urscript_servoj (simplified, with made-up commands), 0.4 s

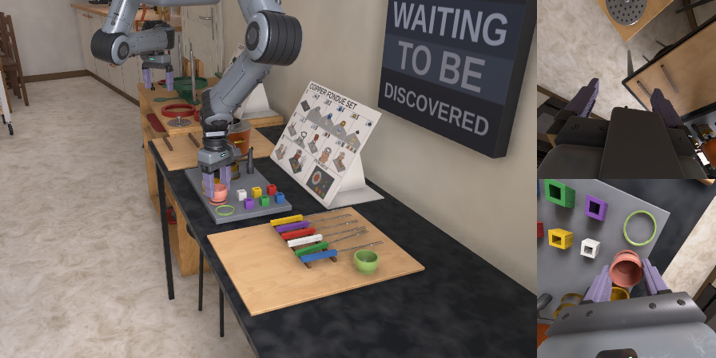R joints -19 60 -81 116 19 -54 -38, -14 -249 56, 0 0 -100, -95 -32 0, 53. L joints -35 -11 32 130 64 -102 -66, 100 429 196, 0 0 -100, 50 -87 0, 94. Torso joints 582. Base. Camera -572 -1331 633, 51 76 -41, 83 -56 1
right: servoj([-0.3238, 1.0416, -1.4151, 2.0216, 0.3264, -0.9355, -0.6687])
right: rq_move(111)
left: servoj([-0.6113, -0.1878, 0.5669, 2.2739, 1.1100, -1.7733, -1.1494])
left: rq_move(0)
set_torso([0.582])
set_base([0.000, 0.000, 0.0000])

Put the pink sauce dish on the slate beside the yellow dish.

right: servoj([-0.3195, 1.0262, -1.4071, 1.9904, 0.3026, -0.9210, -0.6522])
right: rq_move(76)
left: servoj([-0.6115, -0.1870, 0.5666, 2.2743, 1.1097, -1.7739, -1.1484])
